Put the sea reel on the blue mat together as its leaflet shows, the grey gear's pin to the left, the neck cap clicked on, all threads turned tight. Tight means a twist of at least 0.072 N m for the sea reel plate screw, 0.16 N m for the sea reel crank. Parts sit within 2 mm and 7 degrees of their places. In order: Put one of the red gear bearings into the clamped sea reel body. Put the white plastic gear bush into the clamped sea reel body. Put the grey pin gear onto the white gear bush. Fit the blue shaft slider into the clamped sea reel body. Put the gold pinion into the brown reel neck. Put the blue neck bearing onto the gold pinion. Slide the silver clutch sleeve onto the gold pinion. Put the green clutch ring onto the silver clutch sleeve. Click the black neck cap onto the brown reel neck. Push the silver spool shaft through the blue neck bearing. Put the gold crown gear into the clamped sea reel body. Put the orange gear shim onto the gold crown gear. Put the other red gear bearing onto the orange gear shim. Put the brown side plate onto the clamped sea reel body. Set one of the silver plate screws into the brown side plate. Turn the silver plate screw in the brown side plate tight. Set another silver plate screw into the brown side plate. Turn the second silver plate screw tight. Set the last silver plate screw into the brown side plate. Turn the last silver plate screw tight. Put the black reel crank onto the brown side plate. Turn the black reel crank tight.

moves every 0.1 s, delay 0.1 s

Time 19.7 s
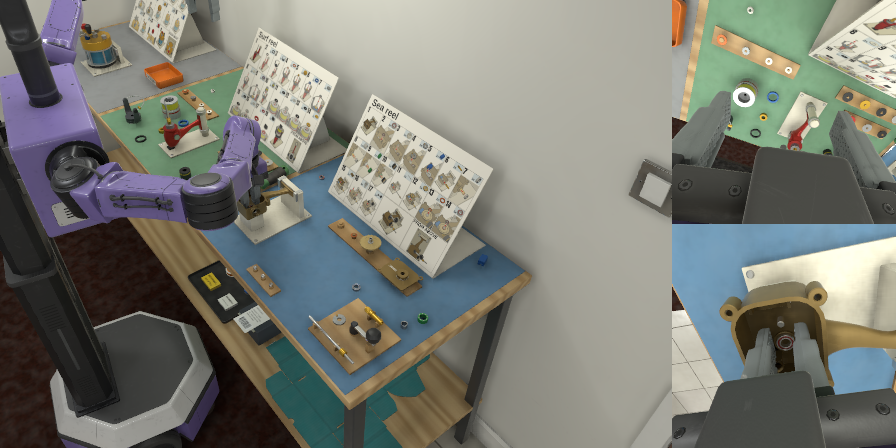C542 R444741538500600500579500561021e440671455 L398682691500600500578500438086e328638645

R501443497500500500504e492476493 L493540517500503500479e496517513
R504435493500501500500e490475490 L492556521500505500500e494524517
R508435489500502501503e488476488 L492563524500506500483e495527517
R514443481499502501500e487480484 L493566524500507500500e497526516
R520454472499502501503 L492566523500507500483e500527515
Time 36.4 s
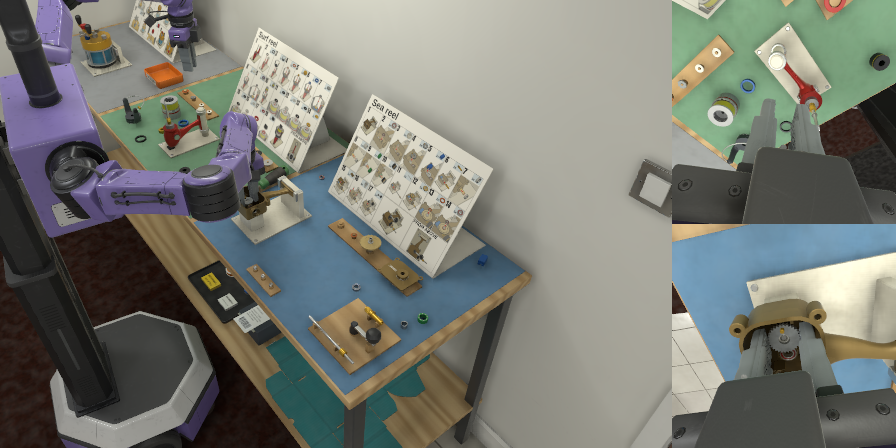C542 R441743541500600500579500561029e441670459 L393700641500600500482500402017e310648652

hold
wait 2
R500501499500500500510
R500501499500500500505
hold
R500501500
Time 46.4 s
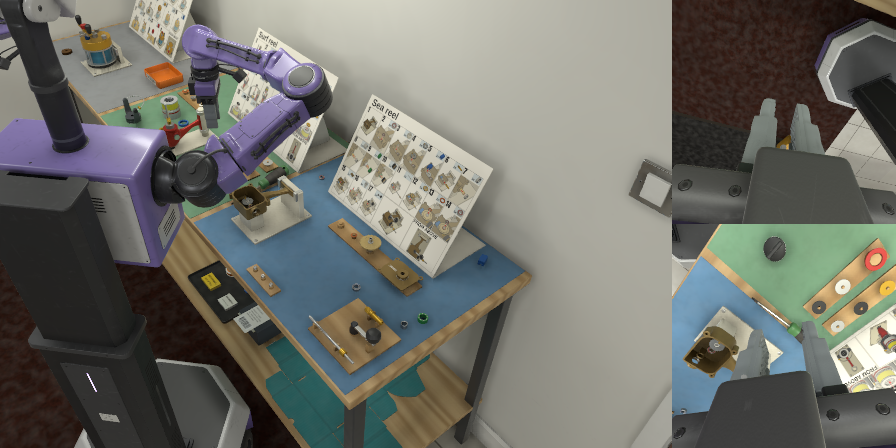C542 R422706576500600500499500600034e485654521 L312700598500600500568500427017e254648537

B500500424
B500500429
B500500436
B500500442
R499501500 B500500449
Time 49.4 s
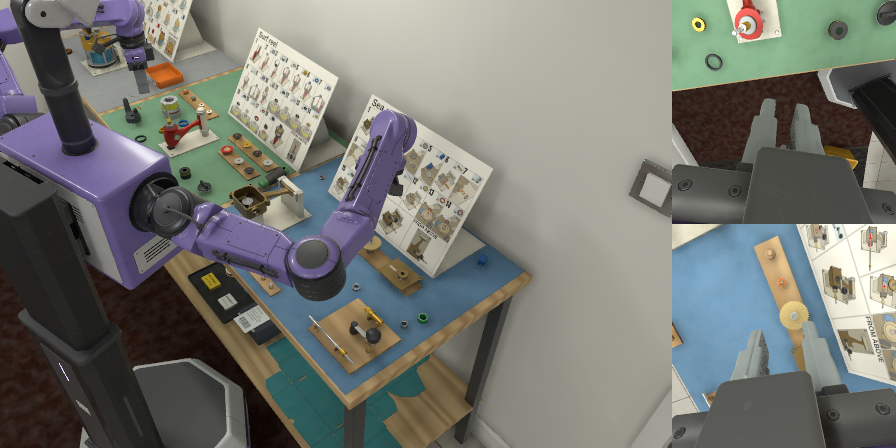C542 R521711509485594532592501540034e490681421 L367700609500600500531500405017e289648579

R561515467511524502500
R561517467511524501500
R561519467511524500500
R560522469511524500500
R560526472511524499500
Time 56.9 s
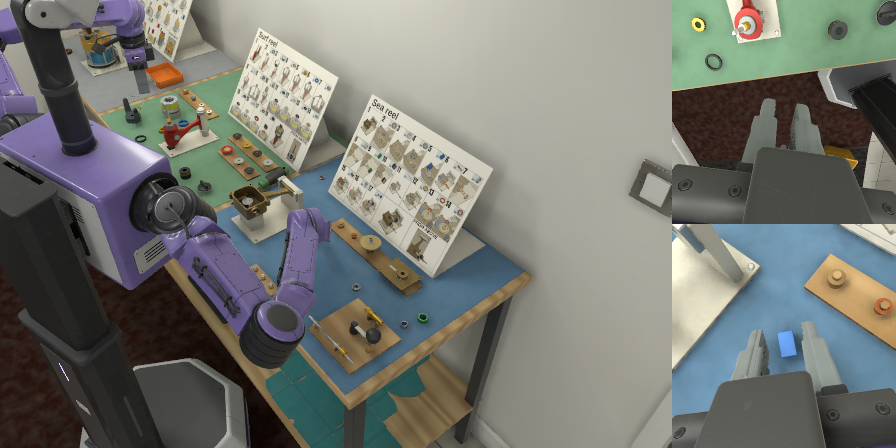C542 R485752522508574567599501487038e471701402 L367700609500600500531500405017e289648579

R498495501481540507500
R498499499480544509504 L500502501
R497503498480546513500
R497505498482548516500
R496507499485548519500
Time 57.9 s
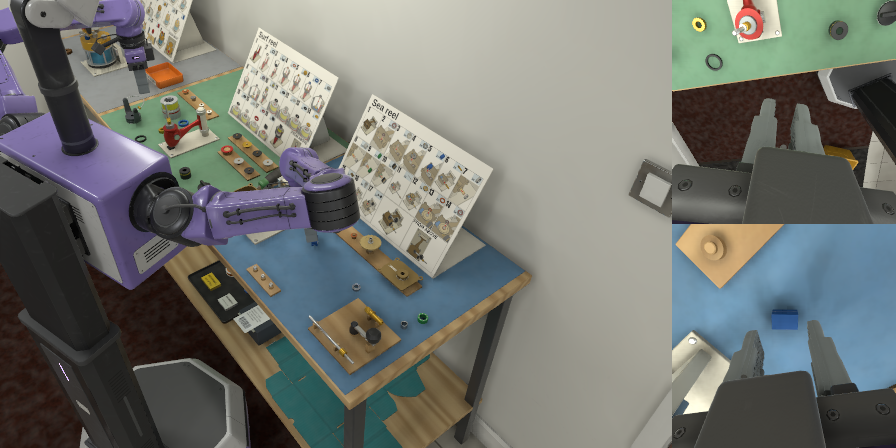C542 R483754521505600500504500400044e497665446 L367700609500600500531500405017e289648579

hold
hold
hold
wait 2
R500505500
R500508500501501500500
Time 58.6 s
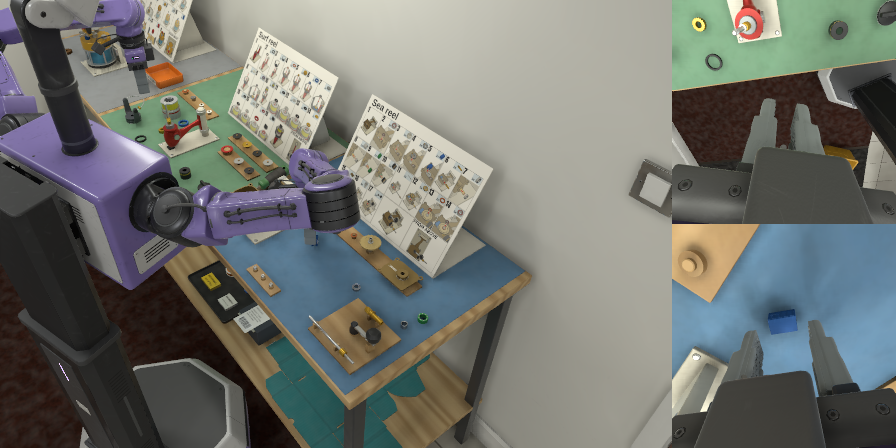C542 R483755521500600500496500400044e497666446 L367700609500600500531500405017e289648579

R500511500
R500510500
R500508500
R500505500
hold
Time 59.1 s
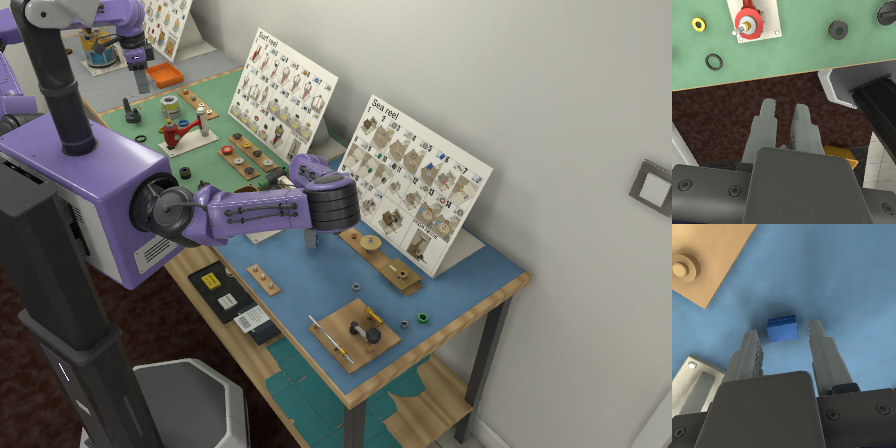C542 R483759521500600500495500400044e497667447 L367700609500600500531500405017e289648579

hold
R500501500500500500460
R500501500500500500460
R500501500500500500467
hold
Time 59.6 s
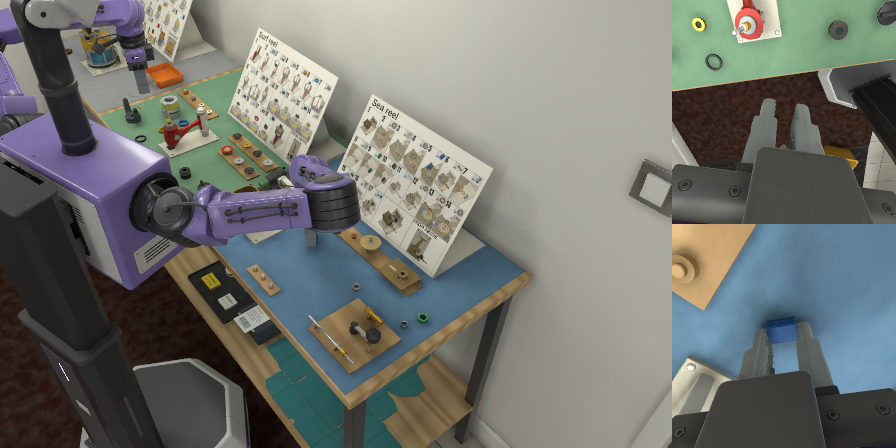C542 R483759521500600500495500400025e497667447 L367700609500600500531500405017e289648579

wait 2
R499490501500496500500
R496477502500490500500
R489464506500474500500e497491493
R481459509500458500500e497490499
R473459512500447500500e497486507
R468462514499443500500e497483515
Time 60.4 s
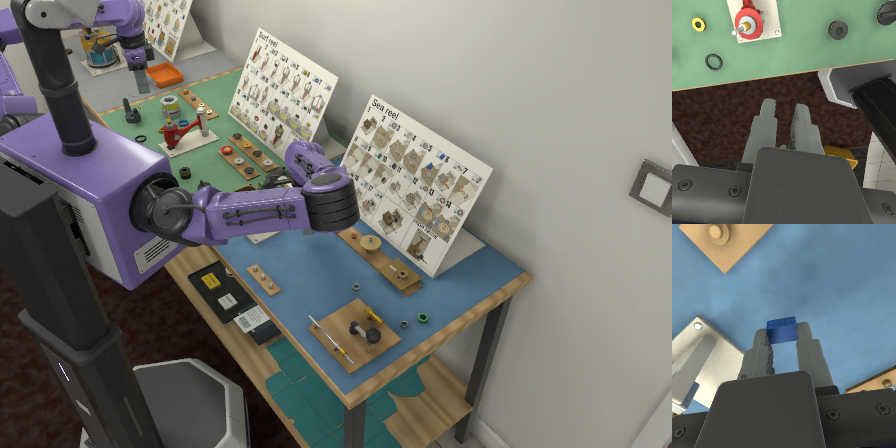C542 R480748523500600501522501402025e496665445 L367700609500600500531500405017e289648579

R464465516499442500500e497483521
R462469518500442500500e497485524
R460472519500442500500e497486526
R458475519500442500500e495487531
R456480520500442500500e494489535
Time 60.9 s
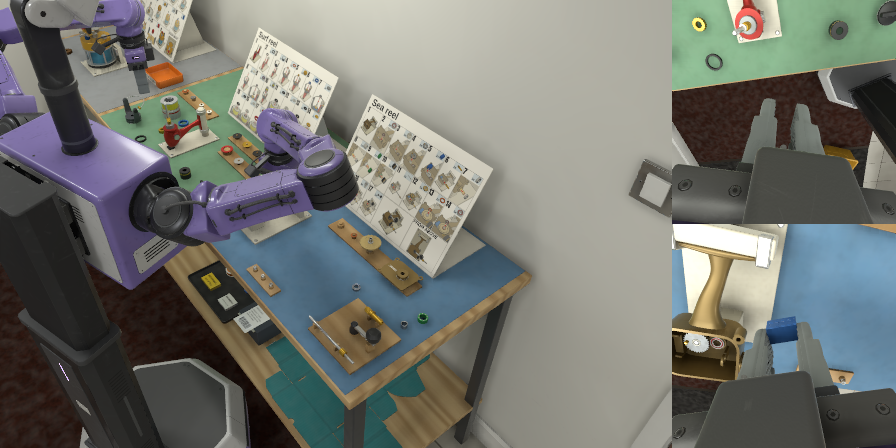C542 R464732530500600500590500457025e495658454 L367700609500600500531500405017e289648579

R455485521500442500500e493492538
R456495521500444501500e493497540
R459505519500449501500e494503539
R470517513501462501500e497510530
R483525508501477501500e499513521
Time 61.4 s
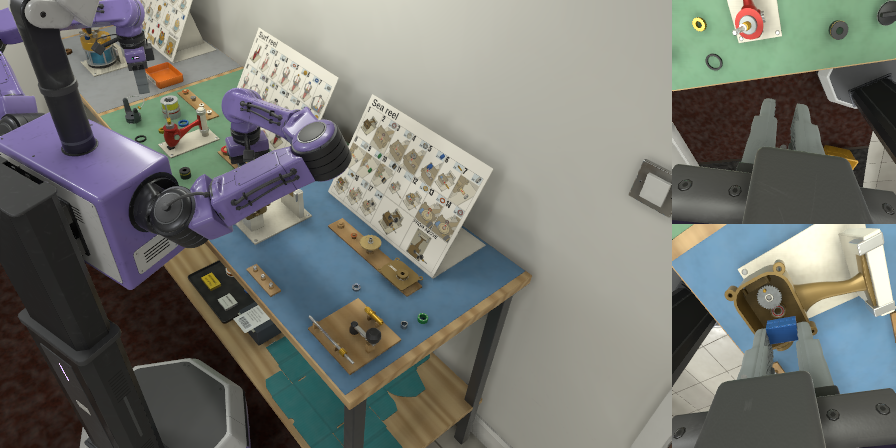C542 R443727540500600499587500549025e491656475 L367700609500600500531500405017e289648579

R494522503501489500500e501511510
hold
R500504499
hold
hold
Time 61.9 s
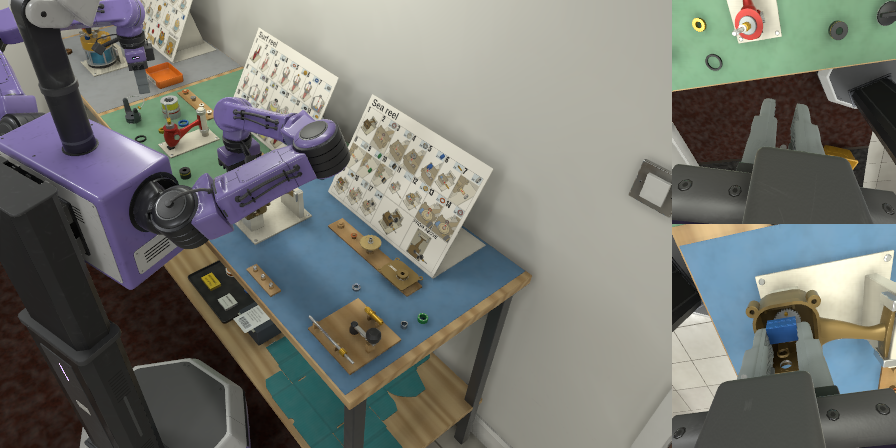C542 R440733541500600500579500561025e492659478 L367700609500600500531500405017e289648579

R500501499
R500502498
R500504498
R500507499
R500510500
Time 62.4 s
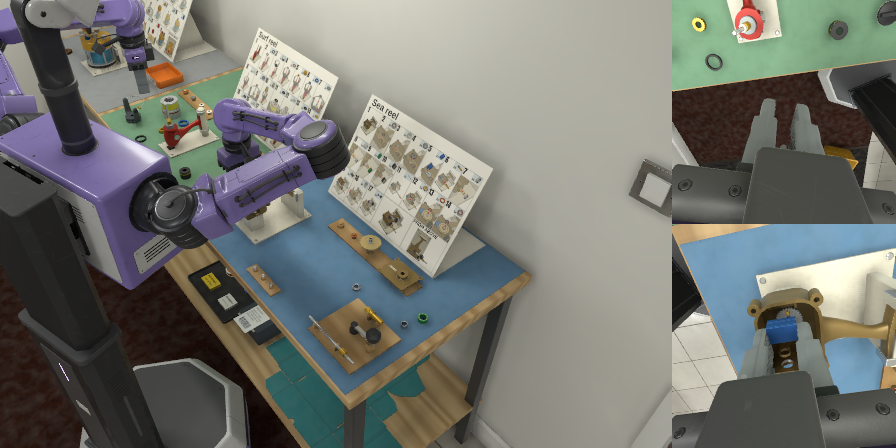C542 R440733541500600500579500561025e492659478 L367700609500600500531500405017e289648579

R500511500
R500511500
R500511499
R500509499
R500507500
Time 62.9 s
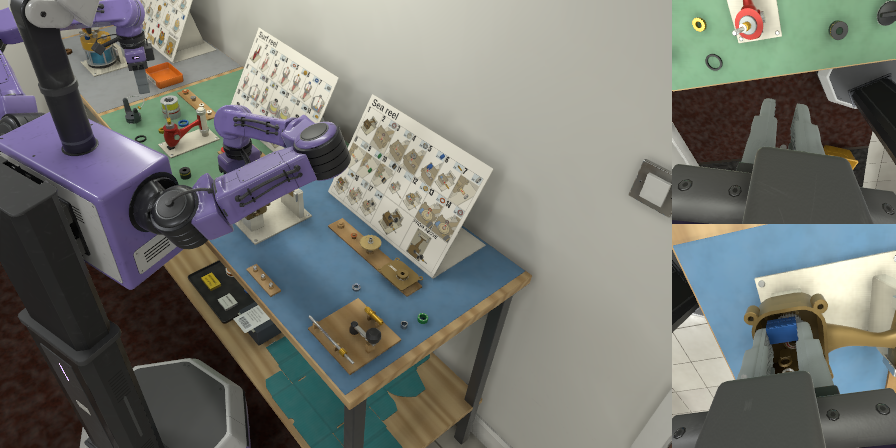C542 R440738540500600500579500561025e492661479 L367700609500600500531500405017e289648579

R500505500
R500504500
R500504500
R500504500
R500504500
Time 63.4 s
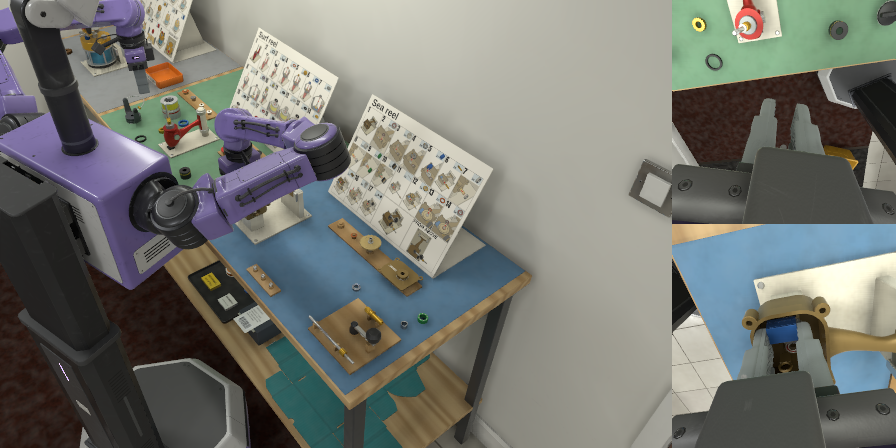C542 R440739540500600500579500561025e492661479 L367700609500600500531500405017e289648579

R500504500
hold
hold
hold
R500501500500500500510
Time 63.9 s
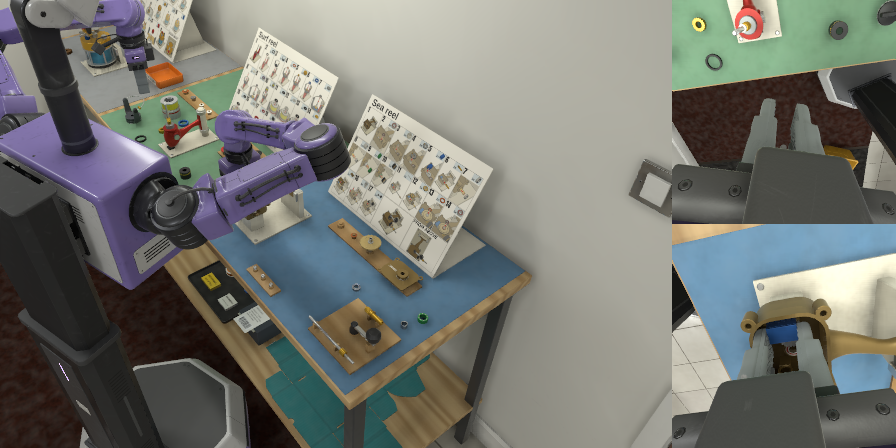C542 R440740540500600500579500561025e492662479 L367700609500600500531500405017e289648579

R500501500500500500504
hold
hold
hold
hold
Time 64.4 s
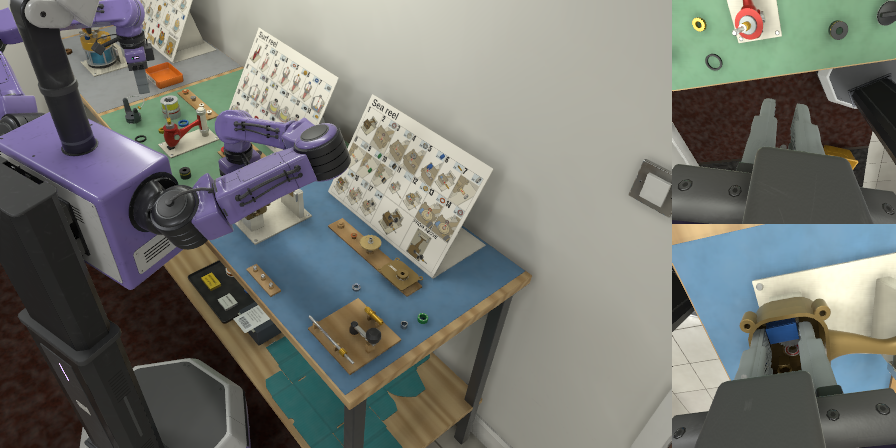C542 R440740541500600500579499561029e492662479 L367700609500600500531500405017e289648579

hold
hold
R500492500
R500484500e500494495
R500476500
R500474500
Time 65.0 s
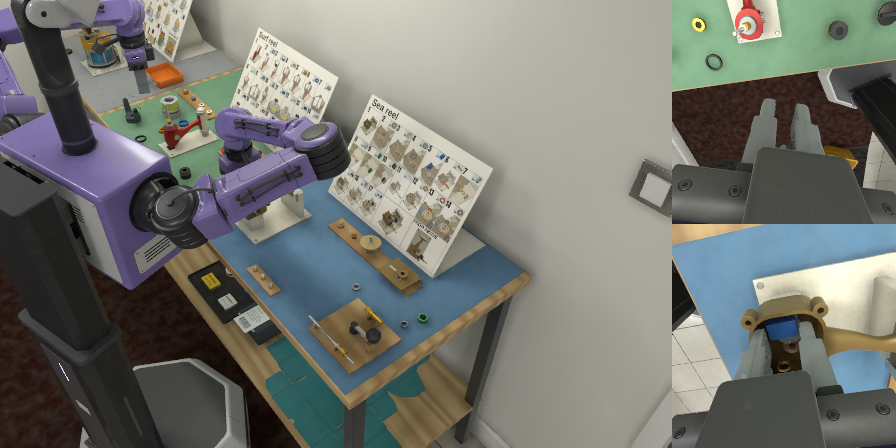C542 R440737541500600500579500561029e492660478 L367700609500600500531500405017e289648579

R500474500
R500476500
R500484500
hold
hold
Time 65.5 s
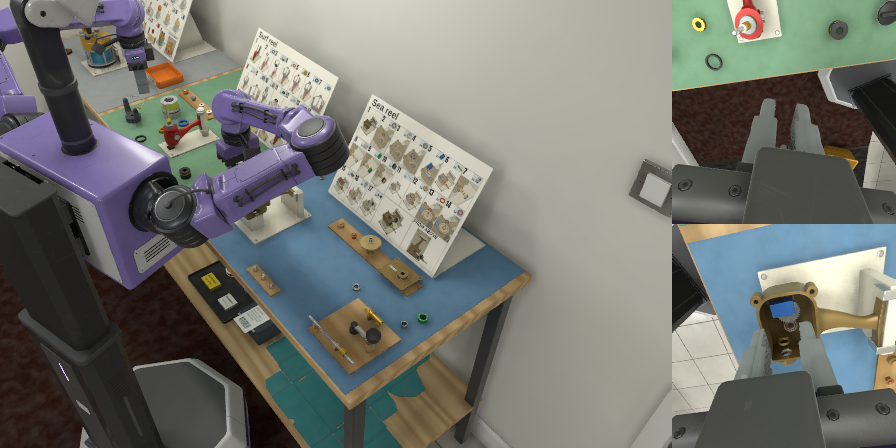C542 R440726541500600500579500561029e491655476 L367700609500600500531500405017e289648579

hold
B500500499
B500500491
B500500477
R501501499 L501501499 B500500459
L503501499 B500500445
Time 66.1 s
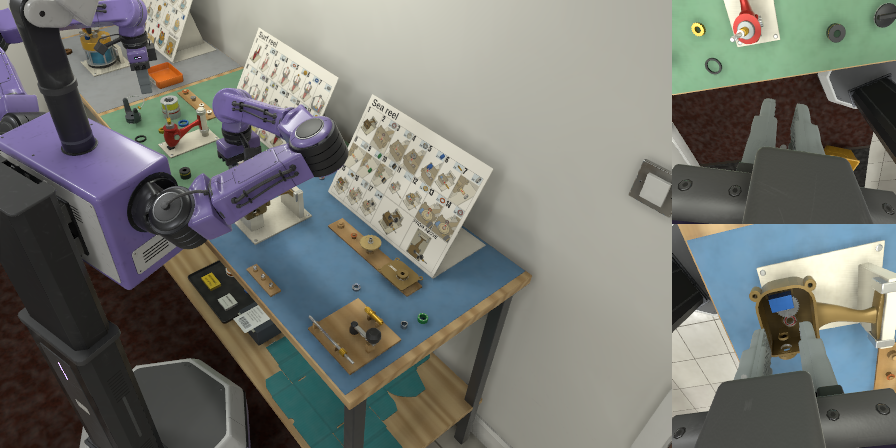C542 R441726539500600500581500559029e491655473 L370700609500600500529500404017e291648581

B500500434
B500500428
R500501499 B500500425
B500500428
B500500435
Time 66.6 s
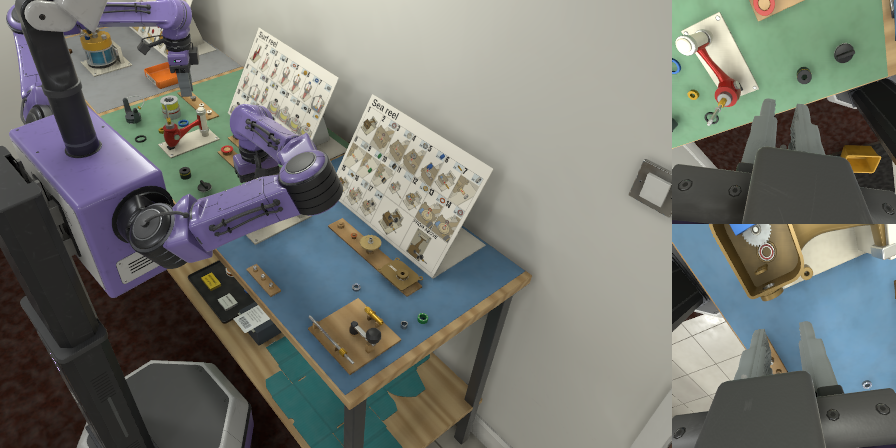C542 R455726517500600500593500536029e485655438 L404700603500600500503500400017e324648598

B500500446
B500500460
R499501501 B500500477
L498501501
R499501502
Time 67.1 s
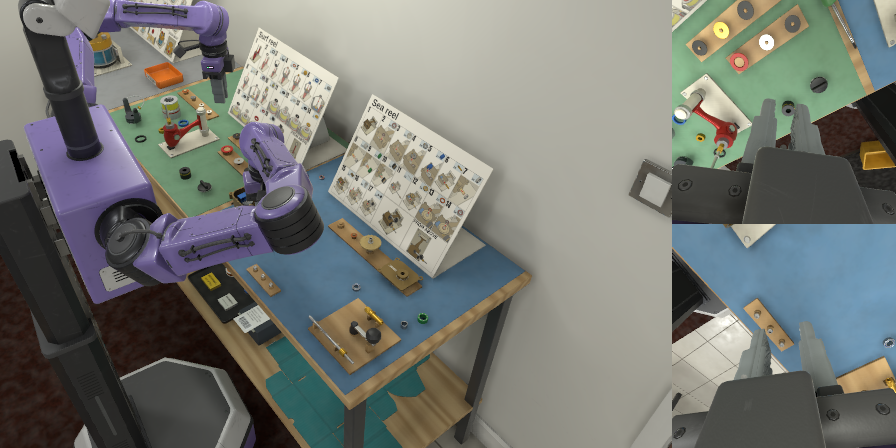C542 R460726503500600500597500522029e479655423 L423700596500600500489500401017e339648602

L498501501
hold
hold
hold
R509504492500504500500 L494494502500499500500e495504501
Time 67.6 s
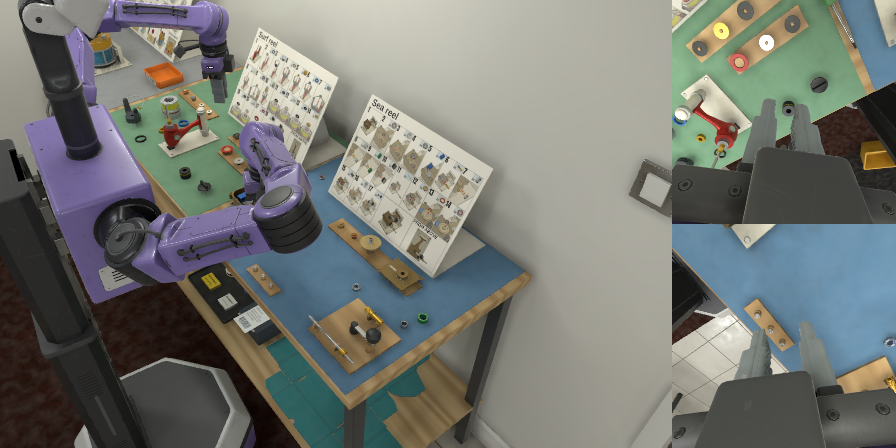C542 R460726504500600500597500522029e479655424 L422700596500600500489500401017e338648602

R520506483500510500500 L486488507500496500500e488511503
R534510472500527500500 L469487515500486500500e473527507
R542511465500543500497 L453490521500474500500e462544508
R546513461500555500500 L440495527500462500500e457560507
R544513463499556500500 L439498528500456501500e462564503
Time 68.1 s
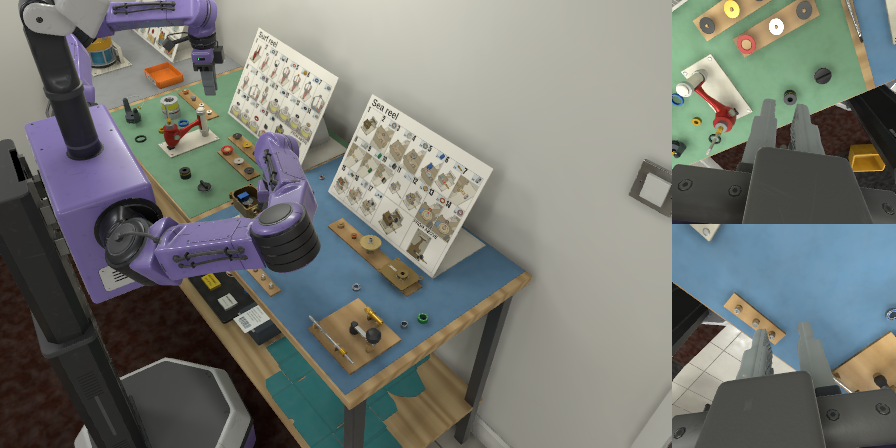C542 R470729496500600500600500494026e478658414 L413695601501600500504500400017e330657604

R533510472499543500500 L454500522500464501500e477550501
R520507483499526500500 L474501514500477502500
R512504491500514499500 L487501507500488502500
R509503494500510499500 L491501505500492502500
R507503494500509500500 L490501504500492501500
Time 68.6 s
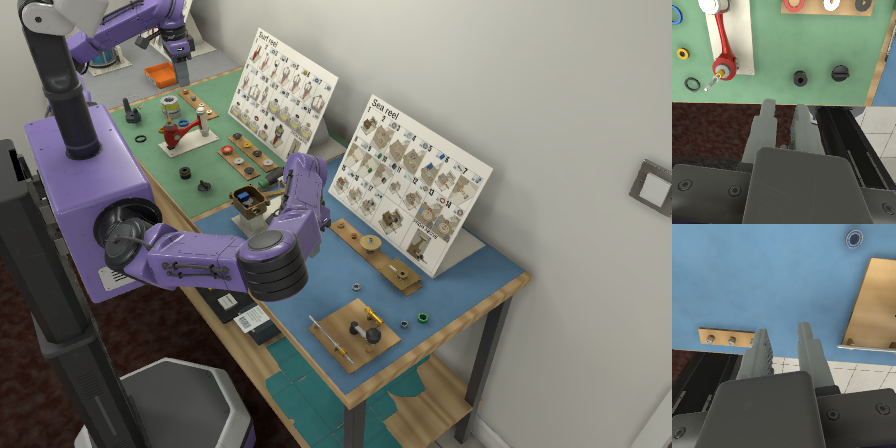C542 R483732484500600500580500440026e475660403 L395694609501600500549500413017e319677605

R506503494499509500500 L490502504500492500500
R507503494499509500500 L491502504500492500500
R508503494500509500500 L491501505500492500500
R508503494500509500500 L491501505500492500500
R507503494500509500500 L490501505500492501500
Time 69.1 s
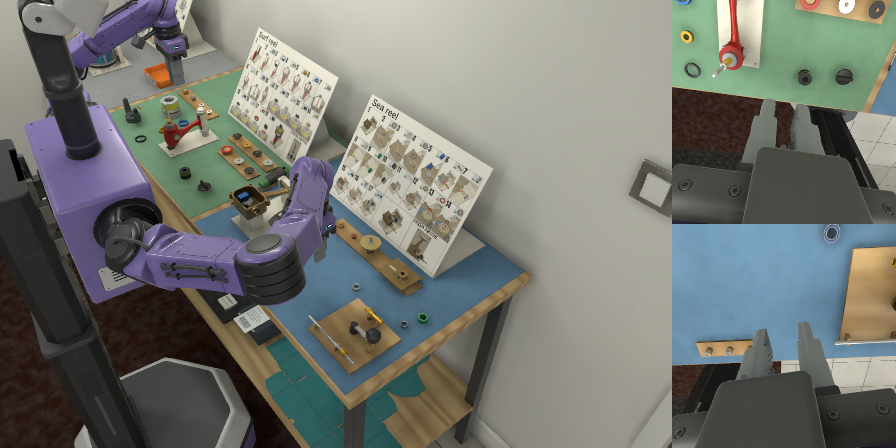C542 R487733482500600500570500429026e474660401 L390694611501600500559499419017e317682604

R507502494500509500500 L490501504500492501500
R507503494500509500500 L490501505501492501500
R509504493500511500500 L488501506501490500500
R519506484500525500500e496507490 L473501513500478500500
R533509473500543500497e493509483 L455500521499463500500e465494476
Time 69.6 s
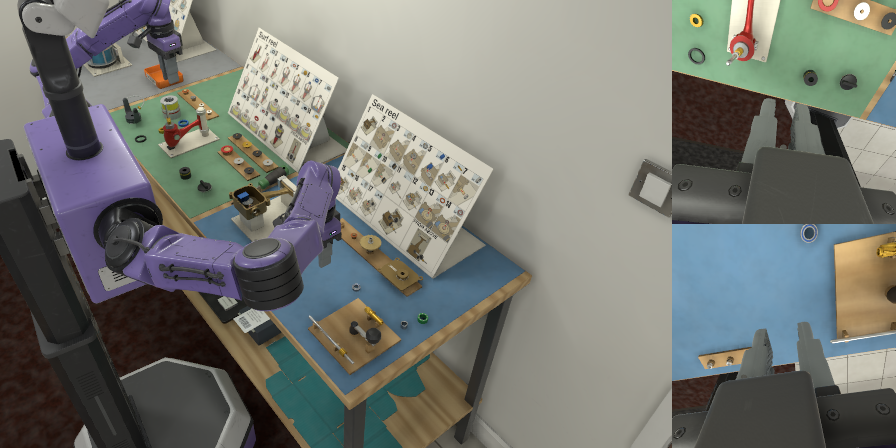C542 R490734479500600500559500419026e473661399 L386694614500600500569500428017e313681602

R543512463500556500500e491511481 L440500528499452500500e456487466
R546513460500559500500e492508483 L435498529500448501500e458482460
R547514460500560500500e493507487 L435498530501448501500e463479460
R547516461499560500500e496505492 L436498530501448501500e470480463
R547520463499558499500e499504497 L436499531501448500500
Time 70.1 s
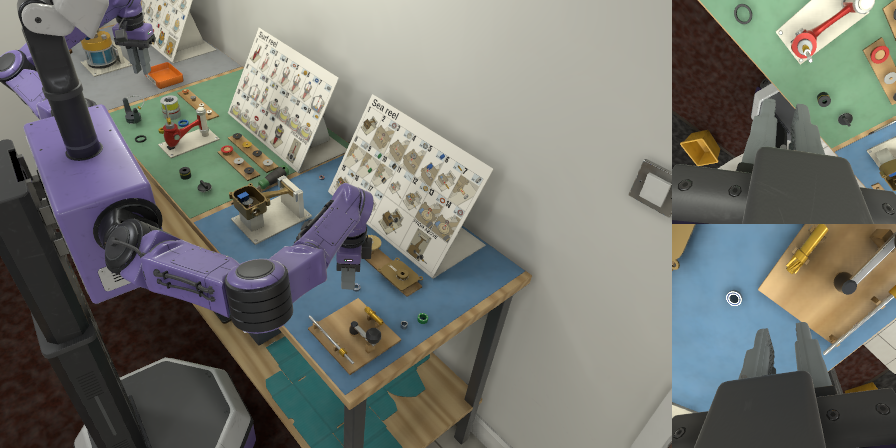C542 R510739462499600501475500403023e470666391 L358693626500600500600500496017e293675584

R544524464499554499500e501504500 L435499531500448500500
R534528472500540499500e503505503 L435500530500448500500e487480474
R522530481500524499500e505505505 L435501530500449501500
R511523491e504504504 L436504530500453501500
Re502502502 L439510528500459501500
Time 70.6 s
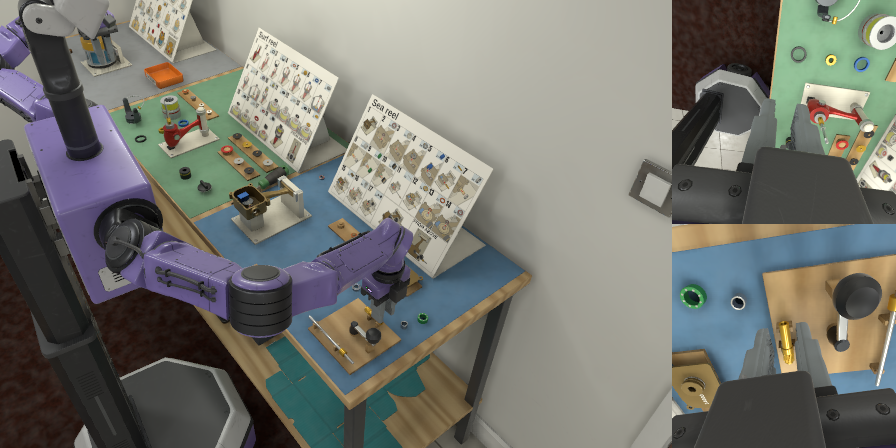C542 R525749450500600500422500437023e471668392 L332692639500600499577500564017e288669575

R501503501500500499500 L453520522500472500500
R499501501 L470526514501484500500
R500501500500500500500 L487521507
hold
R501502500 L501504500
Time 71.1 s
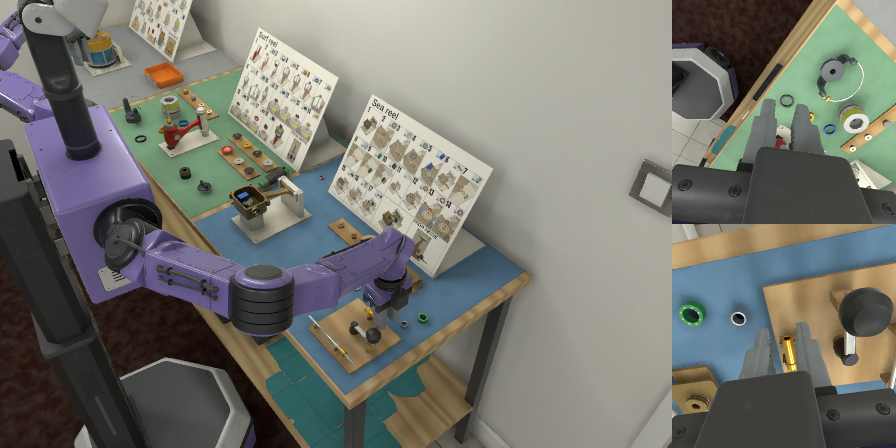C542 R526752449500600500421500439023e471668392 L313699648501600500544500590017e286670572

hold
hold
hold
L500501500
R500502499
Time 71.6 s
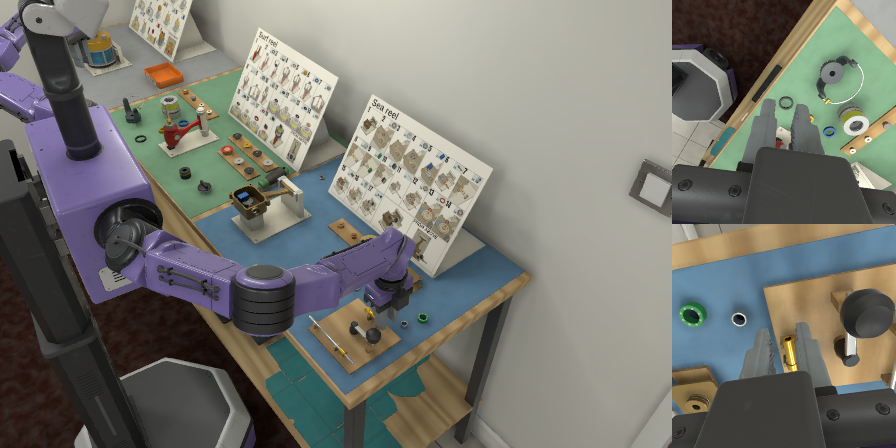C542 R526752449500600500421500439023e471668393 L313700648500600500544500590017e286671572

R499505499
R499508499500501500500
R499510500
R500510500
R500510500
